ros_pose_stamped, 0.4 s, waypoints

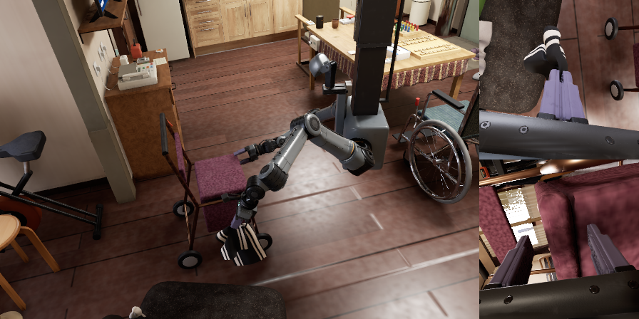R 678 -210 485, 92 34 -20, -18 -7 -98, 70. L 540 602 778, 45 3 -89, 7 -100 0, 3. Base. Camera 288 1515 1784, 17 -79 -59, -98 -14 -11
right_pose: {position: {x: 0.6784, y: -0.2103, z: 0.4846}, orientation: {x: -0.634, y: 0.442, z: -0.364, w: 0.519}}
right_gripper: {position: 0.0699}
left_pose: {position: {x: 0.5396, y: 0.6017, z: 0.7782}, orientation: {x: -0.972, y: -0.033, z: -0.234, w: 0.006}}
left_gripper: {position: 0.0028}
base: {forward: 0.0000, left: 0.0000, turn_left: 0.000}

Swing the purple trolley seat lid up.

right_pose: {position: {x: 0.6833, y: -0.2091, z: 0.4987}, orientation: {x: -0.636, y: 0.443, z: -0.363, w: 0.518}}
left_pose: {position: {x: 0.5862, y: 0.5149, z: 0.7798}, orientation: {x: -0.963, y: 0.047, z: -0.263, w: -0.025}}
left_gripper: {position: 0.0000}
base: {forward: -0.0002, left: 0.0001, turn_left: -0.001}
